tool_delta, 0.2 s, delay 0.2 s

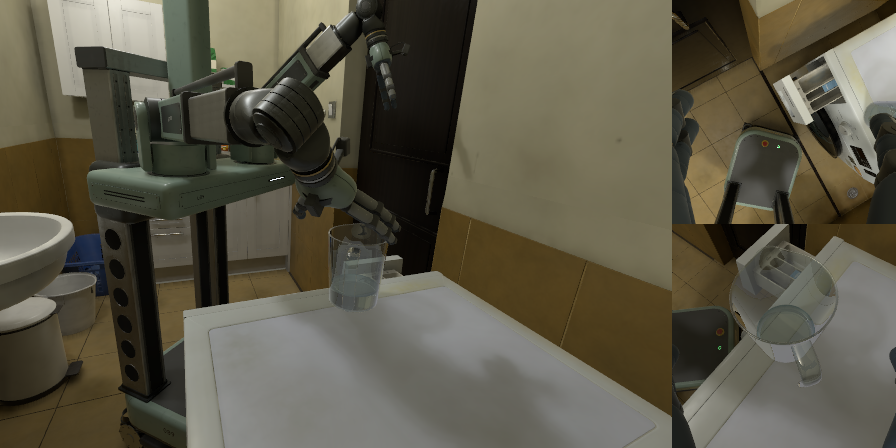R 25 164 539, 32 68 66, 90 0 -44, 126, tips 0 -87 138, 12 86 140, -12 86 140. L 151 -73 990, 33 93 -15, -13 -12 -98, 126, tips 0 75 145, 12 -74 147, -12 -74 147. Camera 350, 2 29 96, 100 -7 0

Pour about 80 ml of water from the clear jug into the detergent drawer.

R500500543500500500500t500500500i500500500m500500500 L500500500
